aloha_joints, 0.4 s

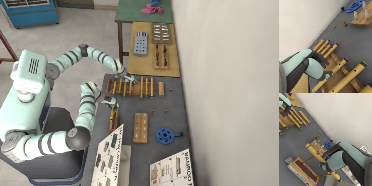R joints 125 35 -84 108 106 -109 138, 500 42 160, 6 -4 -100, 100 -6 6, 8, tips 13 29 104, 18 50 105, 3 50 105. L joints 64 75 -41 105 83 -79 66, 604 303 60, 0 0 -100, -100 5 0, 19, tips 13 -24 104, 18 -55 105, 3 -55 105. Torso joints 139. Base. Camera 594 -561 1063, 6 62 -78, 100 -3 5
[1.109, 1.316, -0.720, 1.834, 1.452, -1.383, 1.145, 0.23, 0.013, -0.024, 0.104, 0.018, -0.055, 0.105, 0.003, -0.055, 0.105, 2.181, 0.617, -1.461, 1.885, 1.842, -1.900, 2.414, 0.10, 0.013, 0.029, 0.104, 0.018, 0.050, 0.105, 0.003, 0.050, 0.105, 0.139, 0.000, 0.000, 0.000]

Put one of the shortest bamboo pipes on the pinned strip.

[1.109, 1.316, -0.720, 1.834, 1.453, -1.384, 1.145, 0.23, 0.013, -0.024, 0.104, 0.018, -0.054, 0.105, 0.003, -0.055, 0.105, 2.082, 0.568, -1.533, 1.911, 1.692, -1.854, 2.479, 0.00, 0.014, 0.041, 0.100, 0.017, 0.043, 0.103, 0.004, 0.046, 0.103, 0.139, 0.000, 0.000, 0.000]
